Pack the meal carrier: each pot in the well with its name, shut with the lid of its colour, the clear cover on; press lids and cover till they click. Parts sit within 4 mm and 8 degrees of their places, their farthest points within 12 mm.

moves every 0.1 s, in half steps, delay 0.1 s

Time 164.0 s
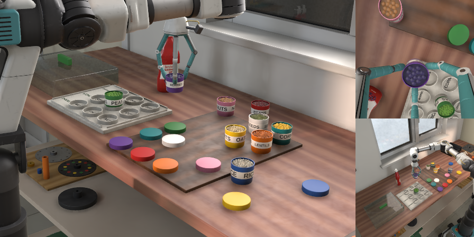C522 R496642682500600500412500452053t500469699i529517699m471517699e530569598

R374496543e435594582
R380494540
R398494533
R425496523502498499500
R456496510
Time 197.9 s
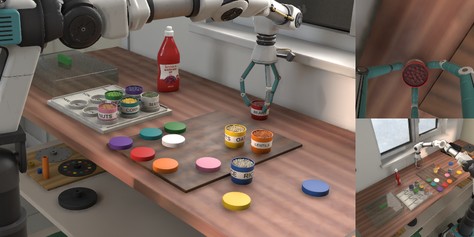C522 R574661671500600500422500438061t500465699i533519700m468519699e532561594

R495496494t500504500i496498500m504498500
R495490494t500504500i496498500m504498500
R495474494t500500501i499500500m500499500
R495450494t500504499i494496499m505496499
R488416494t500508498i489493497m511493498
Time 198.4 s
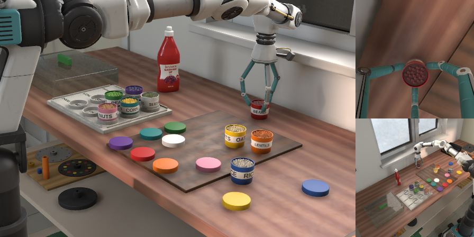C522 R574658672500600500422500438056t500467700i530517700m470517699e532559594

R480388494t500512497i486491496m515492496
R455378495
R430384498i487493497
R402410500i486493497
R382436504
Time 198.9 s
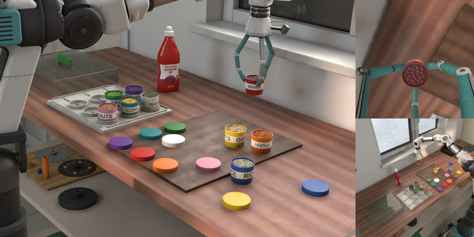C522 R564636672501600500422501438053t500468699i529517699m471517699e531541588

R368464503e492464493
R362484504
R360494505
R360498505
R361498507
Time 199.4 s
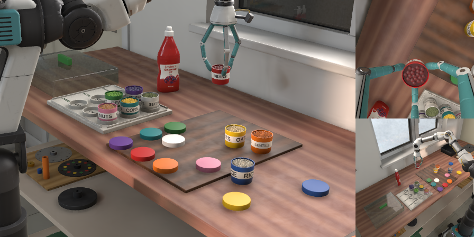C522 R535632673501600500422501438053t500468699i529517699m471517699e528531586

R360502505
R360500505
R360500505
R360500505
R360502505
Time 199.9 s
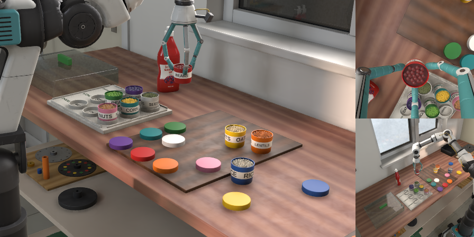C522 R505632674501600500422501438053t500468699i529517699m471517699e523528592

R360502505
R362502504
R362502504
R360502505
R360504505
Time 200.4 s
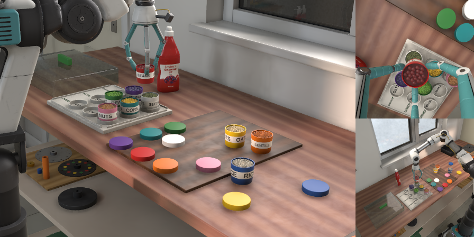C522 R475634676501600500422501438053t500468699i529517699m471517699e513524603

R360504505t500510498i486493497m513491497
R360504505
R360506505
R362514504
R368526503
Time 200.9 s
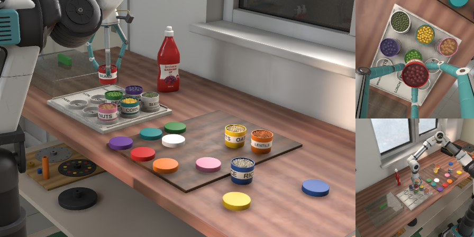C522 R445636677501600500422501438053t500468699i529517699m470517699e493518617

R382548504e423526561
R402566503e443548561
R436572500
R467564500
R489540496
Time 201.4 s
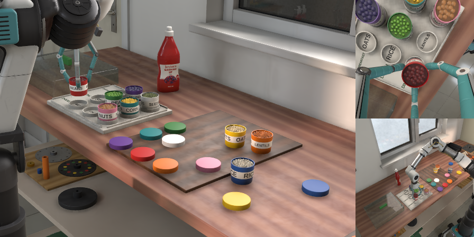C522 R426649678501600500422501438053t500468699i529517699m470517699e479524628

hold
R498500496m515492497
hold
hold
R502506499
R502514499501500502500
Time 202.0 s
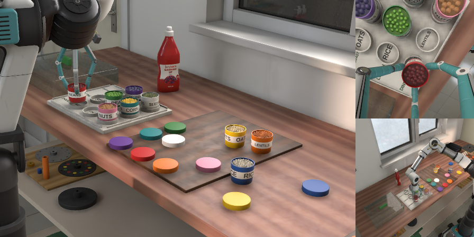C522 R425652678500600500422500438053t500468699i529517699m471517699e478526629

R502522499
R501522497
R499520498
R499516498
hold
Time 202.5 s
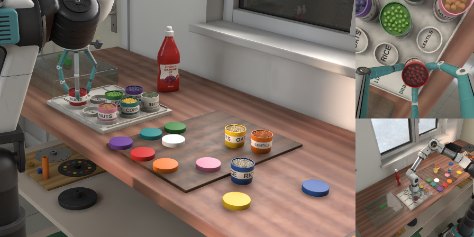C522 R426657678499600500422500438053t500468699i529517699m471517699e478528630

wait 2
Rt500505499i493496498m507496498
R498498496t500499500i500500501m501500500
Ri501500500m499500500
Rt500499500i501501500m499501500
Rt500498500i502501500m498501500
R498494496t500497500i502502500m498501500
R498484496t500495500i503502500m497502500
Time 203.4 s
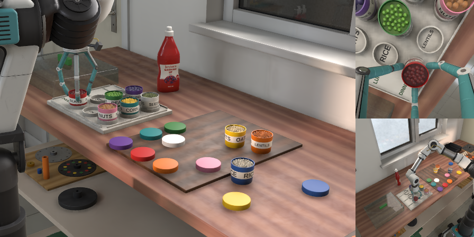C522 R426658678499600500422500438059t500466699i531518700m468519699e478529631

R498470496i503501500m498501500
R500454496t500497500
R501442497
R499444498499500498500
R498454496
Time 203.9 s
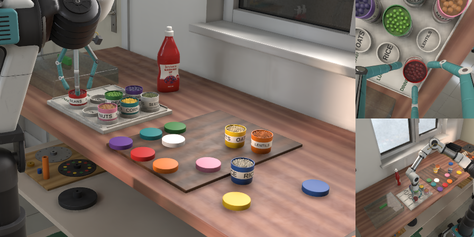C522 R426650678499600501422500438066t500461699i534519700m466520699e480524628

R498472496
hold
hold
hold
hold
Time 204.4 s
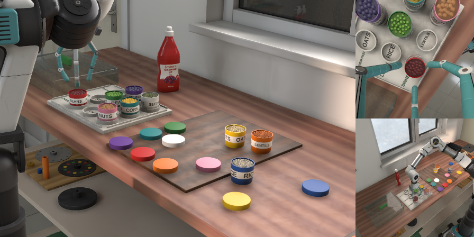C522 R426645678500600500422500438066t500461699i534519700m466520699e480523627

R498496496 B501501497
B503505487
B507510473
B511515458
B515519446
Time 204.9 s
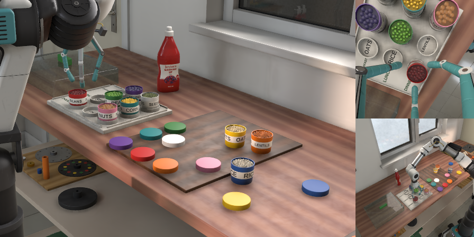C522 R433645677500600500417500444066t500461699i534519700m466520699e483522622

B517522437
B519524430
B520525426
B520525426
B519523429
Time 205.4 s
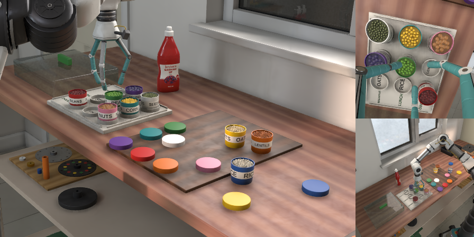C522 R456645669500600500406500467066t500461699i534519700m466520699e490522603

B518521434
B516519442
B512516454
B508512467
B505507481
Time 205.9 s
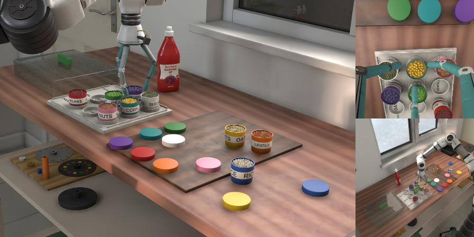C522 R472645659500600500401500486066t500461699i534519700m466520699e494523587

R499498498
hold
hold
hold
hold
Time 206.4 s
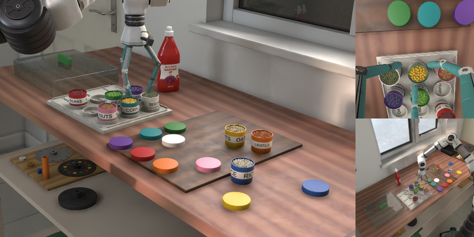C522 R474646659500600500401500487066t500461699i534519700m466520699e494523587

hold
R514496487500506500500t500495500i505503500m495503500
R536498474500512500500t500492500i507504500m493504500
R568498452500516500500
R590498439500516500500
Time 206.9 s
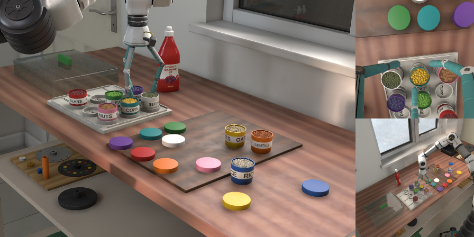C522 R481645654500600500400500493081t500453699i541523700m460523699e496523582

R608498428500518500500
R615500425500518500500m499500500
R616500422499518498500
R616502422499516498500
R616502422499516498500e544538412
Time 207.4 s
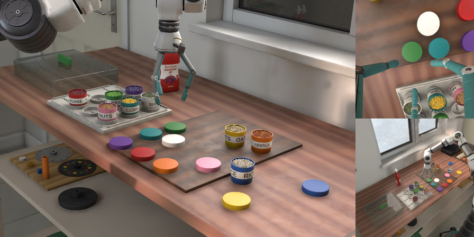C522 R504646640500600500400500505081t500453699i541523700m459523699e508526563

R616502422499518498500
R617504424499518498500
R617504424499518498500
R614504423499516498500
R614504423499516498500
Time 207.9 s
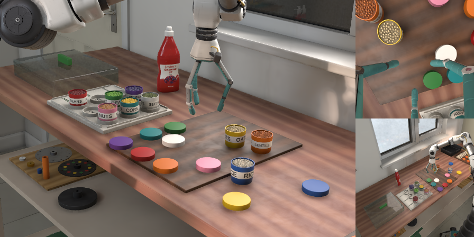C522 R531647625500600500402499518081t500453699i541523700m459523699e515534545

R614506423499518498500
R614508423499518498500
R613508426499518498500
R608508428499516498500
R589506440499516498500
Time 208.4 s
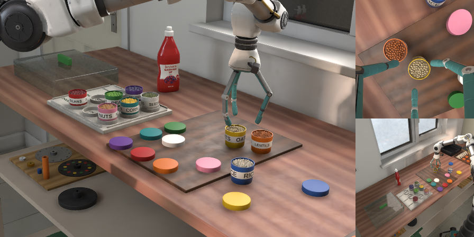C522 R559650608500600500405499532081t500453699i541523700m459523699e517539536

R566504453499516498500
R535500472
R514498487
hold
hold
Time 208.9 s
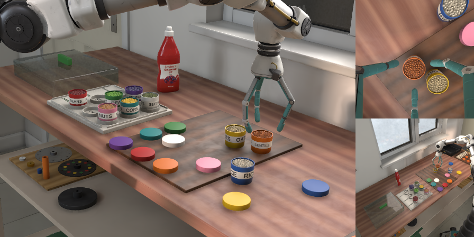C522 R566651603500600500407500538081t500453699i541523700m459523699e518541535

R498520496t500503500i497499500m502499500
R498542496502502499500t500505500i496498500m504498500
R498548496i496498500m504498500
R499534498t500505500i496497500m504498500
R496516497t500505500i496497500m504498500
